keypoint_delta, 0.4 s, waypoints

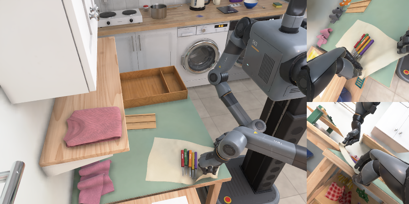R 294 877 652, -65 71 -27, -65 -71 -27, 20, tips 17 28 123, 25 65 125, 6 66 126, -14 63 121. L 209 814 507, 25 96 -10, 89 -27 -36, 0, tips 14 -39 124, 24 -49 125, 6 -51 127, -14 -42 56. Base. Camera 1699, -3 64 77, 100 5 0

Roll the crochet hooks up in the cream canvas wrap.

R497498499491489496511511504t500508501i499493500m500492499r500495500 L500500500t504480493i499510496m500511494r500500501 B500500500
